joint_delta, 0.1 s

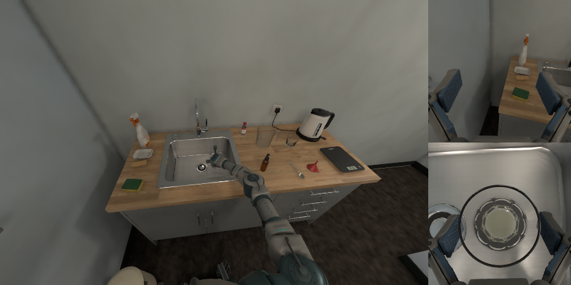R joints 74 23 -92 38 -122 42 -130, 766 -320 793, 58 -17 -80, -29 -96 0, 96. L joints 33 63 42 142 -108 91 31, 358 395 1339, 100 -7 -7, -7 -100 0, 96. Torso joints 351. Base. Head -23 42. Camera 90 -30 1662, 68 -29 -67, -39 -92 0

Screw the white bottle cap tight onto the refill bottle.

R508516496535491514519500 B500500500 E501500
